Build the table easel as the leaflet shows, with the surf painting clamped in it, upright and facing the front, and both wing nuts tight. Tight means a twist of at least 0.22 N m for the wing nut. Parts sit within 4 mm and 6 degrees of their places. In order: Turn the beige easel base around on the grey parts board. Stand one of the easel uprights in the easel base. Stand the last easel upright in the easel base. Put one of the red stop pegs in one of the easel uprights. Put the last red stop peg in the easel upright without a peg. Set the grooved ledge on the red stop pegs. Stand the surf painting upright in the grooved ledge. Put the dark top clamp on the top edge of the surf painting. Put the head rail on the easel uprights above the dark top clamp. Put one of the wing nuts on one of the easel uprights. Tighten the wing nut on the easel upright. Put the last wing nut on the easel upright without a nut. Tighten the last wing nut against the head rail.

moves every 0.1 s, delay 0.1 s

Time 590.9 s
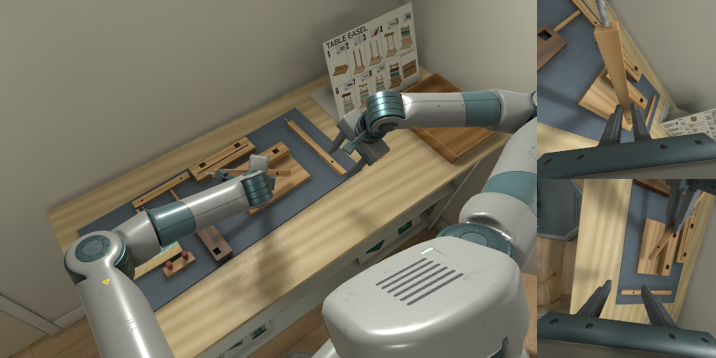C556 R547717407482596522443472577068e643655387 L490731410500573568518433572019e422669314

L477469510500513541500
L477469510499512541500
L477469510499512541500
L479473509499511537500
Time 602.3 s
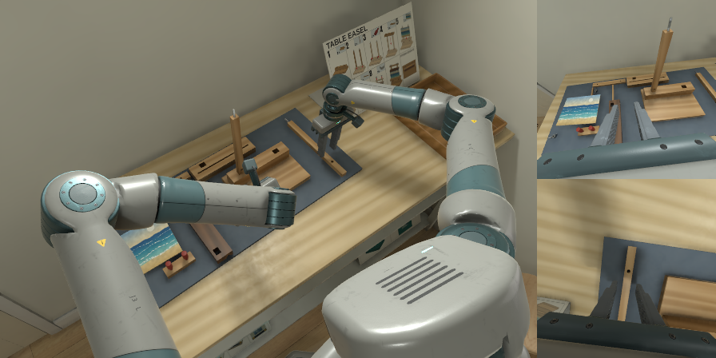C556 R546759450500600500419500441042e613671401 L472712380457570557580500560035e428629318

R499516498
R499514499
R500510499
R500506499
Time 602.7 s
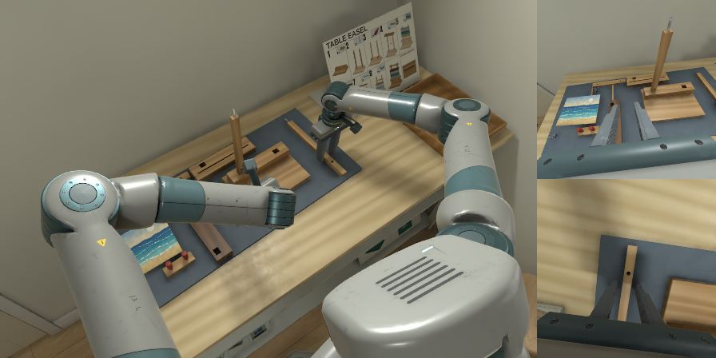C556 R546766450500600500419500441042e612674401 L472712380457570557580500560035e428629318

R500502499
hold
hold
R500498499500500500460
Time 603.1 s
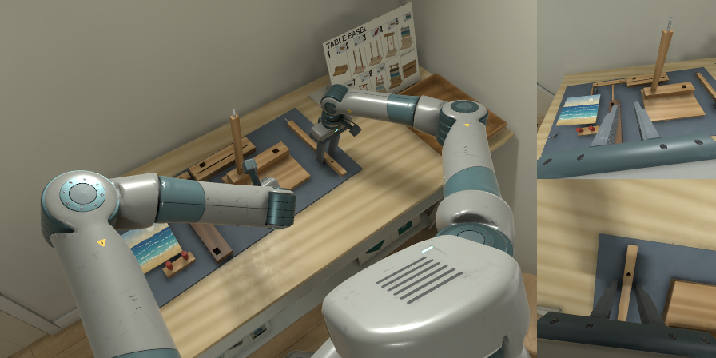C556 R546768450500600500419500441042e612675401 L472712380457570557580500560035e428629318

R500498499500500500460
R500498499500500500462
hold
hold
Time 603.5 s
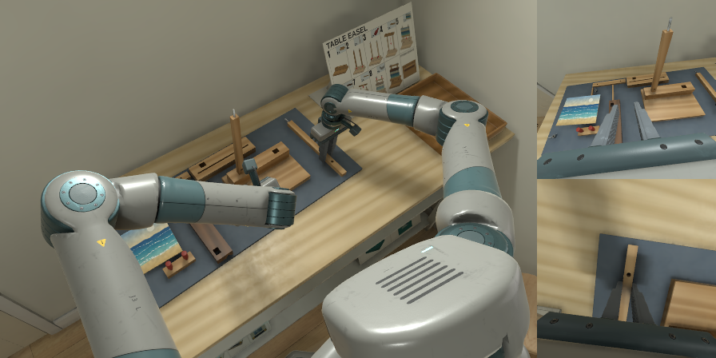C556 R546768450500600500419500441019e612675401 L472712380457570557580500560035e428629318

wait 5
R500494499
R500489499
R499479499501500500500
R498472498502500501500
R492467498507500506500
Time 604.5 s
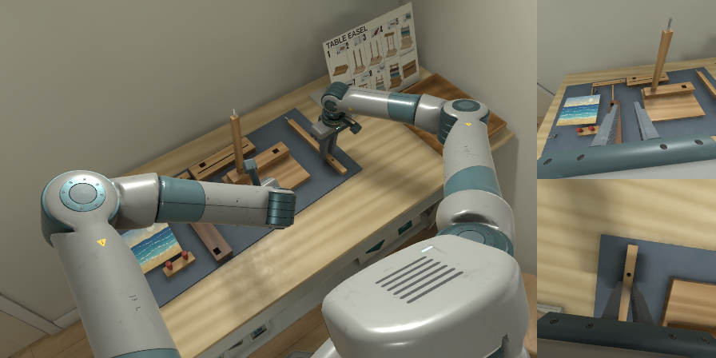C556 R546765450500600500419500441019e612674401 L472712380457570557580500560035e428629318

R486467499513501511500
R477469500521502518500
R471471499527503523500
R468472498530503526500
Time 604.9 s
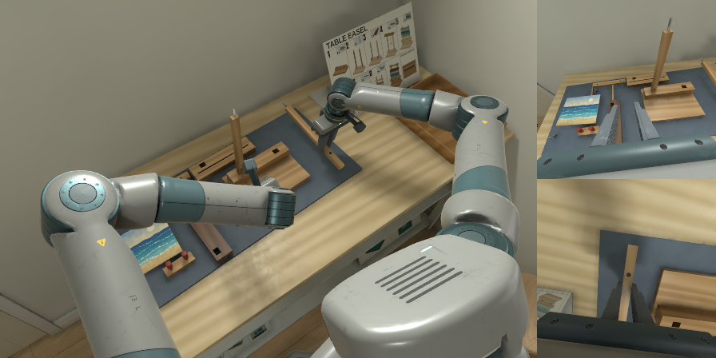C556 R542754451489598514419500442019e621669398 L472712380457570557580500560035e428629318

R468472497529502526500
R472476496523501522500
R481483497516500515500
R489490498510500509500
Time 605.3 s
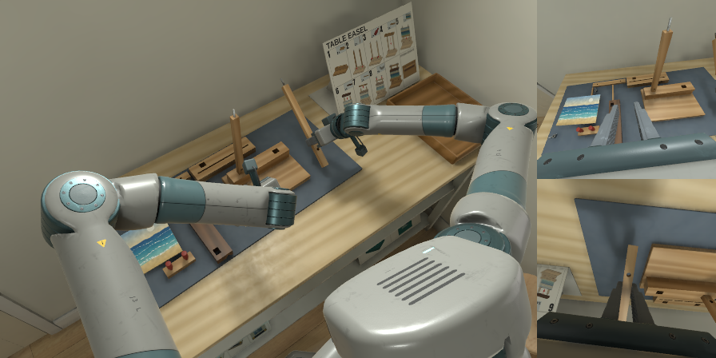C556 R531745450464581546417495444019e634668392 L472712380457570557580500560035e427629318

R492493498507500506500
R494494498506501505500
R494493498506501505500
R494493498506501505500
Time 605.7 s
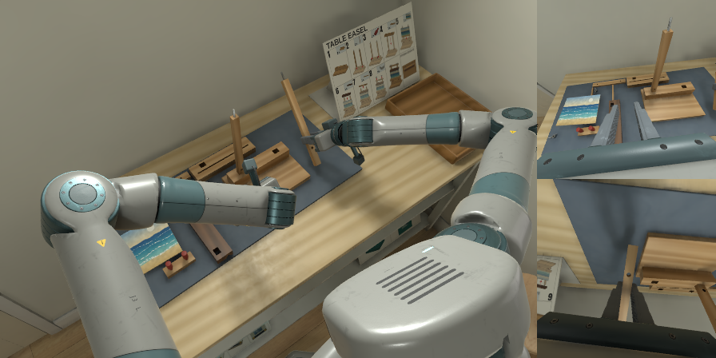C556 R528742450456572555418493443019e636670390 L472712380457570556580500560035e427629318

R494493499506500505500
R494493498506500505500
R491492497506500505500e502517494
R490492496506500505500e502530489
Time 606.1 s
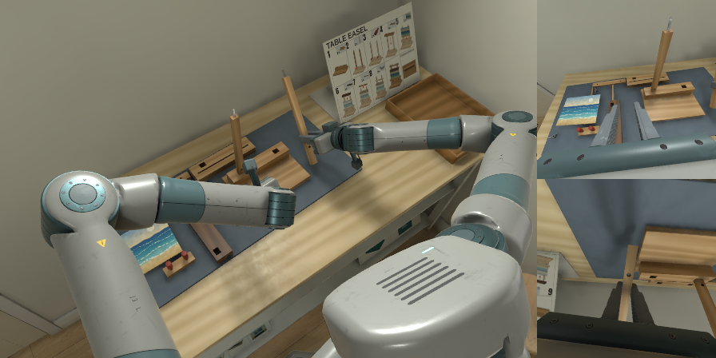C556 R526740450453565560418492444019e636671389 L472712380457570557580500560035e427629318

R493493497506500505500e503539484
R488492497506499505500e500550479
R486491496506499506500e496562473
R494492499506501505500e494571463
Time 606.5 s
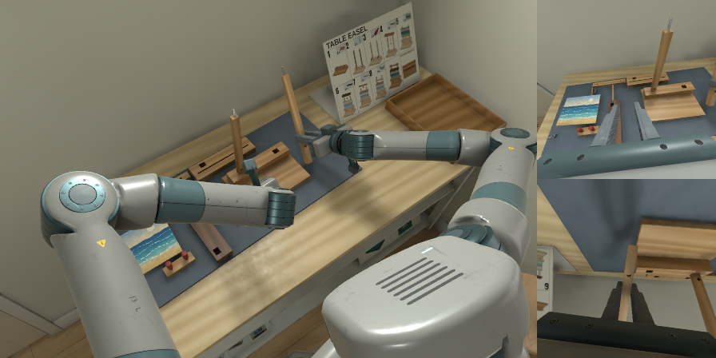C556 R522738449448558563419491442019e638683384 L472712380457570557580500560035e427629318

R502494501506503505500e493571458
R503493501506503505500e488564459
R500493500507502505500e483559462
R498492500507502504500e479554464
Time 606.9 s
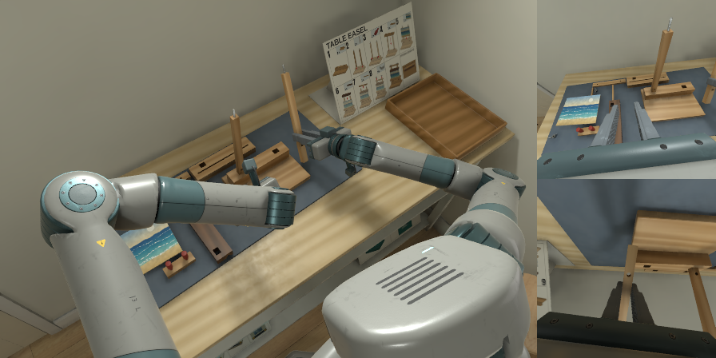C556 R521736449446551567419489442019e636706371 L472712380457570557580500560035e427629318

R496493499506501504500e475550465
R496493499506501505500e473546466
R496493498506501505500e471542467
R496494498506502505500e472537469
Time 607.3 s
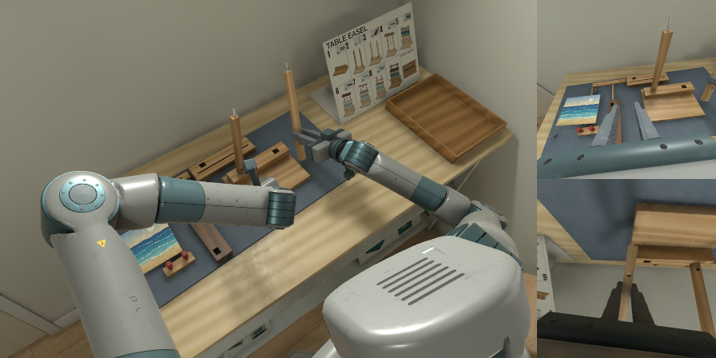C556 R520734449444543571419489442019e628724359 L472712380457570557580500560035e427629318

R496493498506501505500e471532472
R495492498506501505500e469531471
R491488497510501509500e457538460
R486483496515502512500e446541451
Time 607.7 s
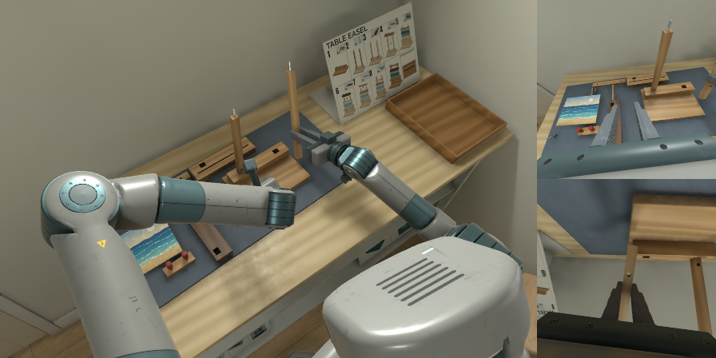C556 R518732449442535574419488443019e619736348 L472712380457570557580500560035e428629318

R484480495519503515500e444538448
R483478495521503517500e446530452
R482477493523503520500e451522459
R483483493521503519500e461514469
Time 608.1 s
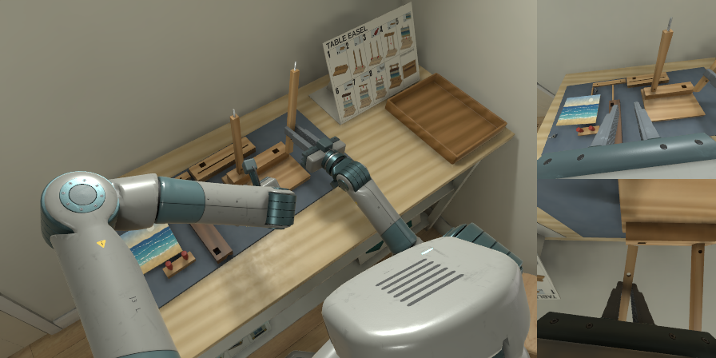C556 R513726448440509580420486442019e601749331 L472712380457570556580500560035e428629318

R488493494517502515500e476508482
R493504495511501509500e489503492
R498511497e499501498
R499513498e502499501
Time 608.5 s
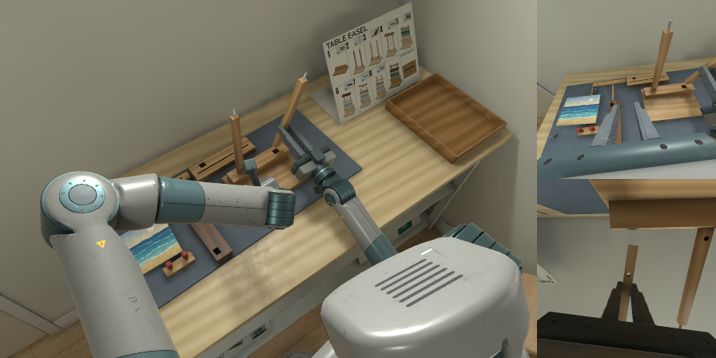C556 R508723446443481580422484440019e591753322 L472712380457570557580500560035e428629318

R500510499e502499502
R499506499e501499502
Re500500502
hold
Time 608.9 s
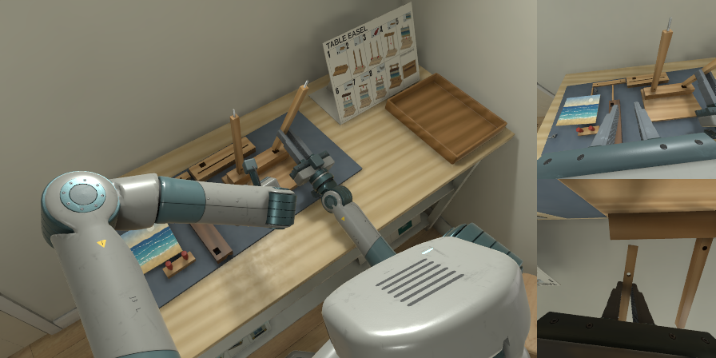C556 R508727446444479580422483440019e592753322 L472712380457570557580500560035e428629318

hold
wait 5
R500499499
R500500499
R501502498
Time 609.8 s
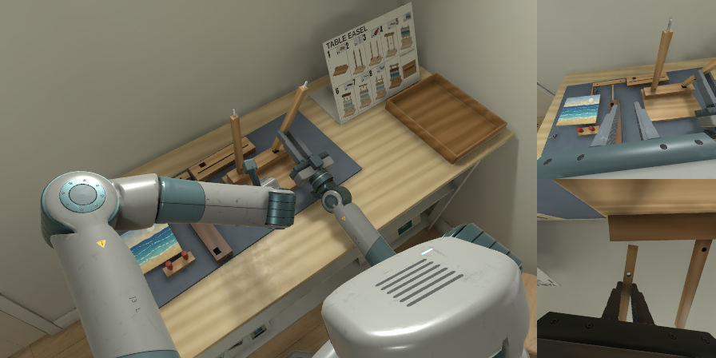C556 R508728446443479580422484440019e592753322 L472712380457570557580500560035e428629318

R501504498
R501504498
R501503499
R502502499
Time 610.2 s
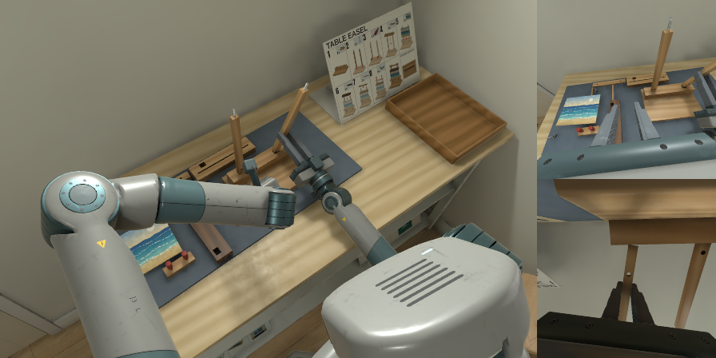C556 R508730446444479580422483440019e594752322 L472712380457570557580500560035e428629318

R502501499499499499500
R500500498499499498500
R498499499499500495500
R496499500499501493500
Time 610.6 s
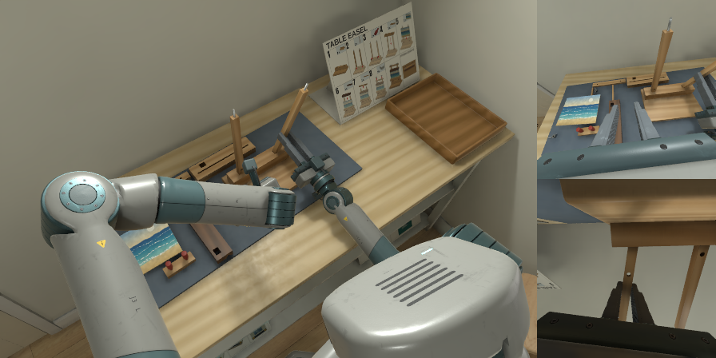C556 R508730446442480579422484440019e596752323 L472712380457570557580500560035e428629318

R494499500498501492500
R494499500498500492500
R494499500498500492500
R494500501498500492500
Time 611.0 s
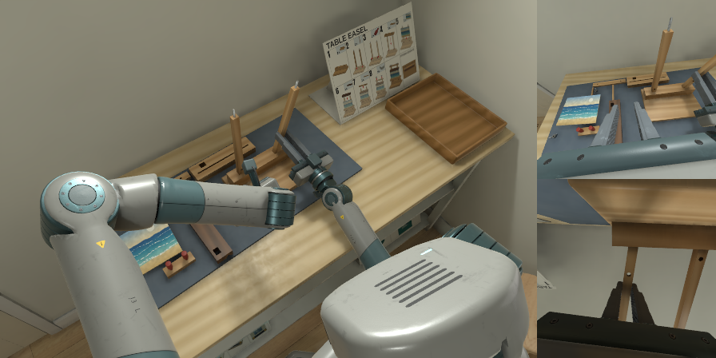C556 R506730447441488580420490440019e586754319 L472712380457570557580500560035e428629318

R493500501498500491500
R493500500498500491500
R494499500498500492500
R496501500499500494500
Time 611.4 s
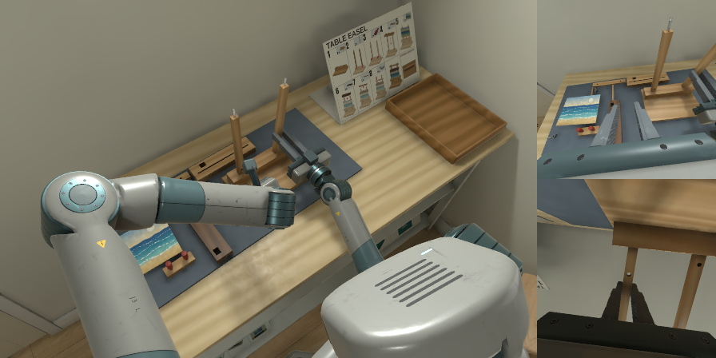C556 R504731448440497580420497440019e577755318 L472712380457570556580500560035e428629318

R497502500
R498504499500500498500
R498504499
R499505499
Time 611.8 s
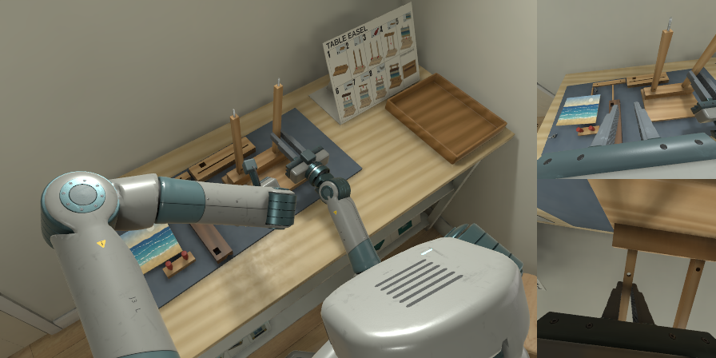C556 R503732448440500580420500440019e574755317 L472712380457570557580500560035e428629319

R499505499
R500505499
R500506499
R500506499
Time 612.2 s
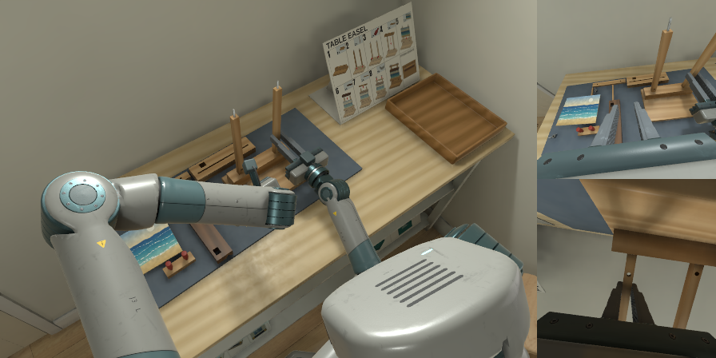C556 R503735448440501580420500440019e575755317 L472712380457570557580500560035e428629319

R500506499
R499505499
R499505499
R499505499
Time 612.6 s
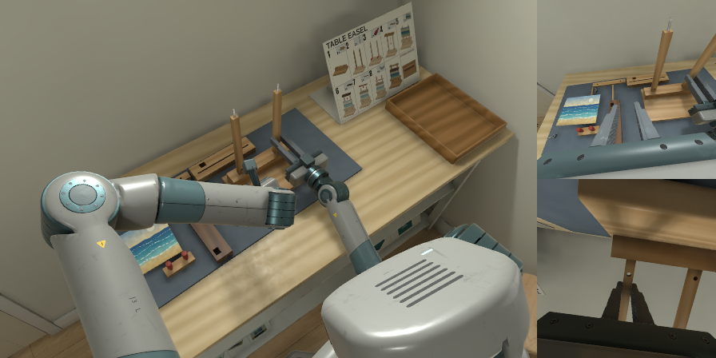C556 R503737448440501580420500440019e576755317 L472712380457570557580500560035e428629318

R500505499
R500505499
R500503499
R500501499
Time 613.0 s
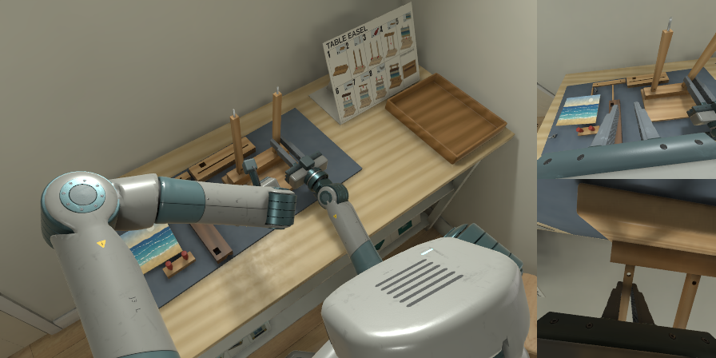C556 R503740448440501580420500440019e578755317 L472712380457570557580500560035e428629318

R500500499
hold
hold
R499500499500500500516
hold
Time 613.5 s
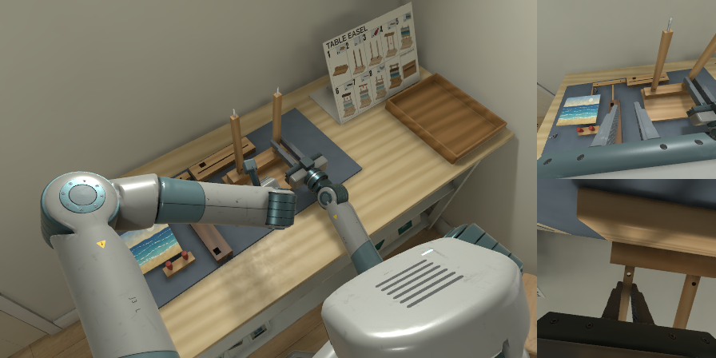C556 R503740448440500580420500440020e578755318 L472712380457570557580500560035e428629318

hold
hold
hold
hold
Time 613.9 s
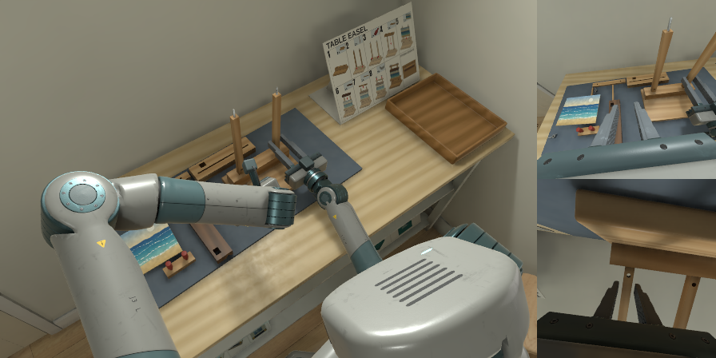C556 R503740448440500580420500440035e578755318 L472712380457570557580500560035e428629318

hold
hold
R505498493 L495499495499500499500
R509498486 L489500489498500498500
R512498473500498498500 L478500479497500497500
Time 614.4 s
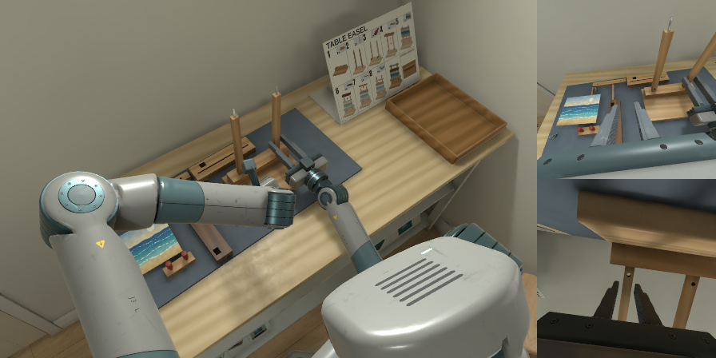C556 R504740447440501580420500440035e578755317 L471712379457571556580500560035e427629318

R509497462500494495500 L468501469495500496500
R490498452500486487500 L456502459493500495500
R467499446499477479491 L448503452491500494500
R448501442499470472500 L444503448490500493500
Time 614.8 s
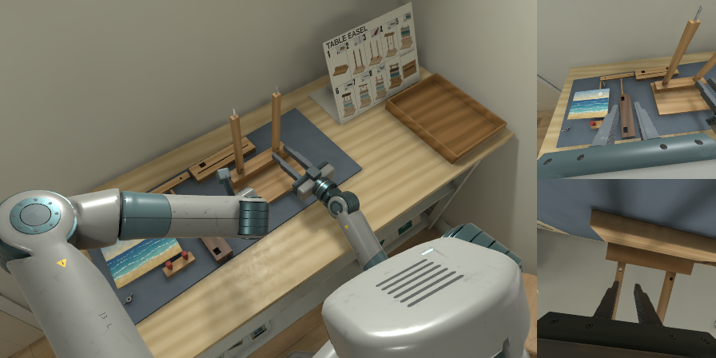C556 R504740434433507574426507433035e586755310 L459713368461577551580500560035e415627309

R440503440498466467500 L443504447490500493500
R438504438498464466500 L443503446490499493500e448492426
R439504437498463466500 L443503446490499493500e454493422
R441504436498462467500 L443502446490499493500e459493417
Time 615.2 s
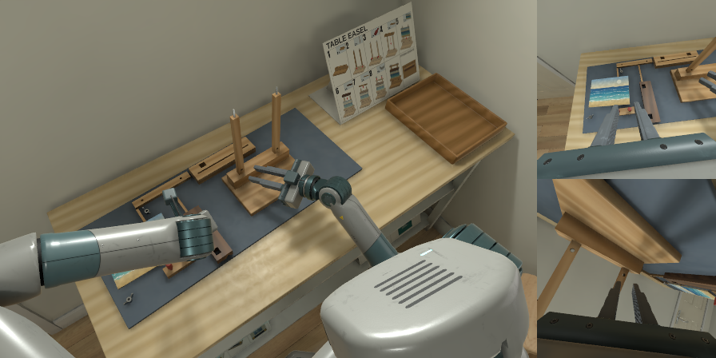C556 R483741413418537543465526410026e591752324 L439715350468585542580500560035e395625286

R443503437498461470500 L444502446490500493500e465497415
R444501437497458475500 L443502446490500493500e473499416
R445499436495455480500 L445502447490500493500e479501418
R446497436493453485500 L450502452491499494500e486503428
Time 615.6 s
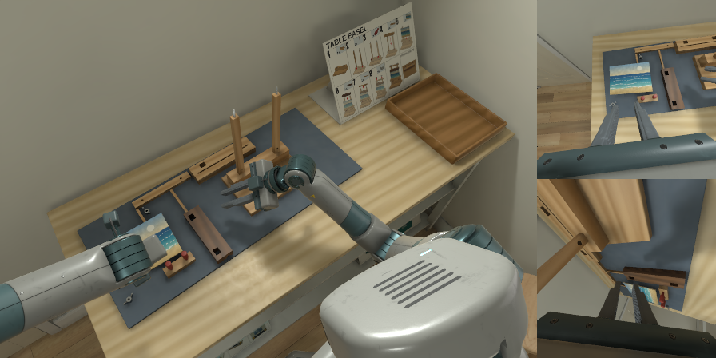C556 R462743391424565504519527406026e581744352 L419716331476592531580500560035e382624256

R446496435492451488500 L458501459493499495500e492504441
R447495436491451491500 L470501470494499496500
R449493438491452492500e405455519 L480500481
R453494443491455492500e404453508 L491500490498500499500
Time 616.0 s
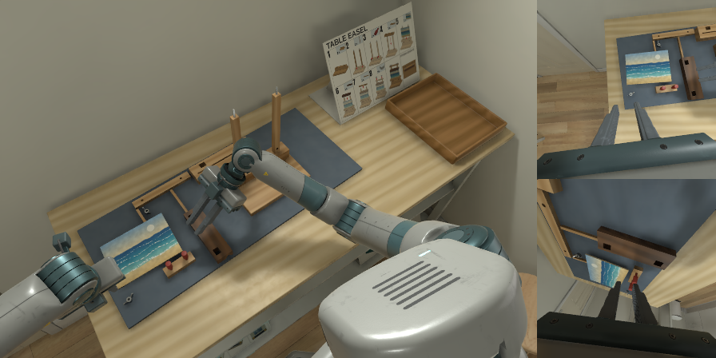C556 R443742368446573458571513431026e555731368 L404716318482596523580500561035e378625232

R458496449492459493500e409448502
R470503462494469495500e432454501
R482512476496480497500e456467499
R493516489
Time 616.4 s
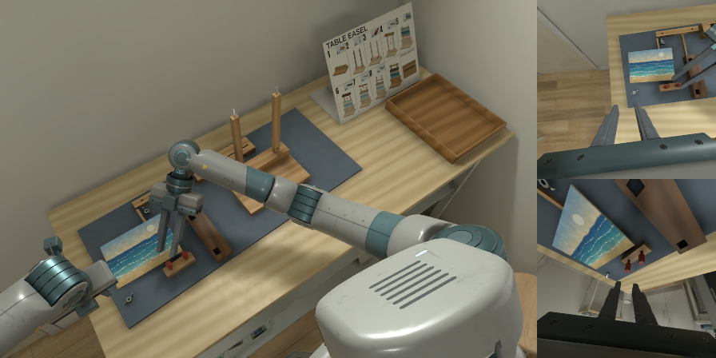C556 R428742352479571433596501471026e524714370 L402717316483596522580500561035e378625229

R498515496500497500500
R501509499
hold
R501501500
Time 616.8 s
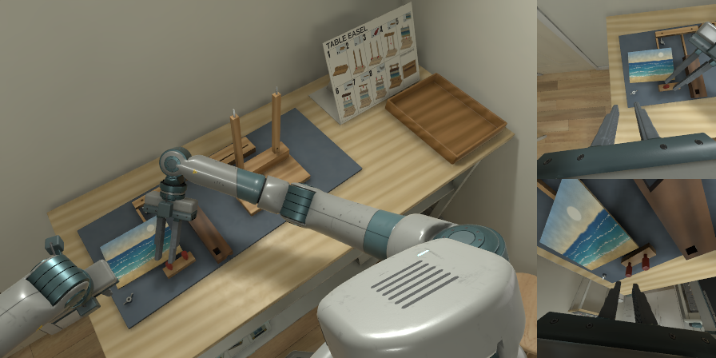C556 R427747350483571431597500476026e519711370 L403717316483596522580500561035e378625229

R501500500500500500500
hold
L501499500
hold
hold
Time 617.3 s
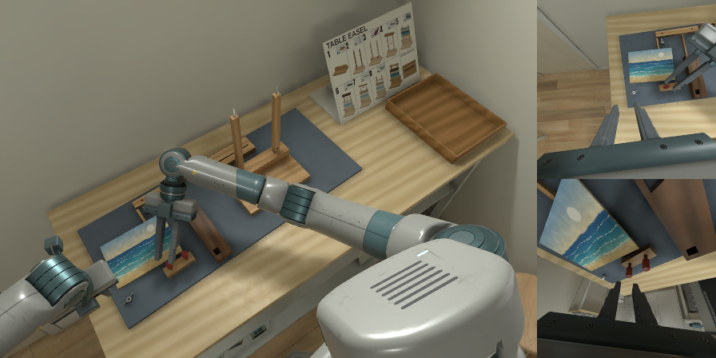C556 R427748350483571431597500476026e519711369 L402717316483596522580500561035e378625229

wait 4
R502499500
R503499501
hold
hold
hold
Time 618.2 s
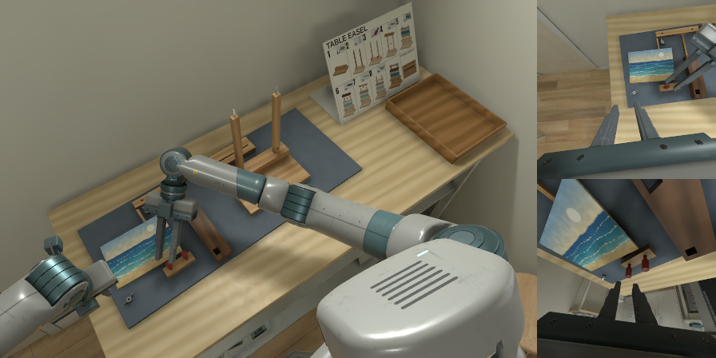C556 R427748350483571432597500476026e520711370 L402717316483596522580500561035e378625229

R502505499
R502511498
R502516498
R502518499
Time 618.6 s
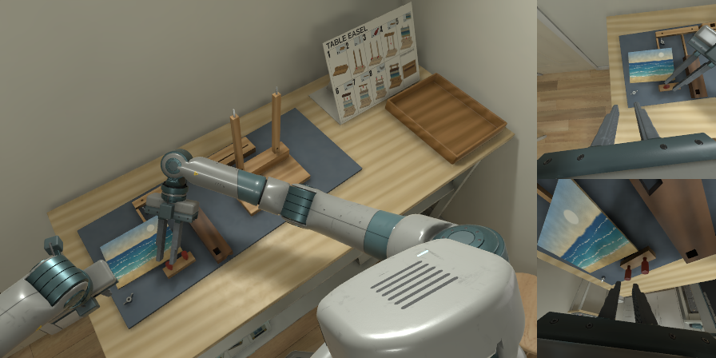C556 R428750350483571431597500476026e520712369 L402717316483596522580500561035e378625229

R502517500
R502515500
R501510500
R501506499
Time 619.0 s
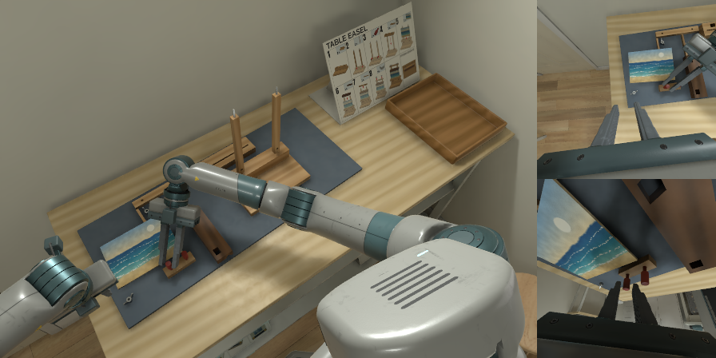C556 R428757350483571431597500476026e520713368 L402717316483596522580500561035e378625229

hold
hold
hold
R502499500500500500474
hold
